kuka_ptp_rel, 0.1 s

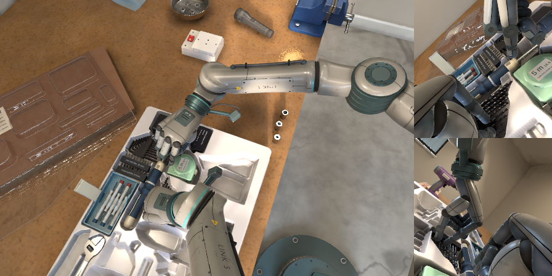R joints 85 23 77 48 14 -70 -78, 654 10 118, 5 59 -81, 4 81 59, 0, tips 22 45 80, 18 50 119, 6 37 87, -8 32 78, -19 32 71. L joints 130 15 31 99 -82 -45 104, 601 99 77, -5 0 -100, -98 -19 5, 0, tips 15 -37 123, 16 -58 121, 6 -36 87, -9 -32 78, -18 -32 70. Torso joints 765. Camera 440 162 738, 25 -36 -90, -84 -54 -2

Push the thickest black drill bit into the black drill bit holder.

R: PTP_REL {A1 0.11, A2 0.29, A3 -0.03, A4 0.53, A5 -0.09, A6 0.28, A7 -0.09}
L: PTP_REL {A1 0.69, A2 -0.13, A3 -0.11, A4 0.56, A5 -0.33, A6 -0.12, A7 0.67}
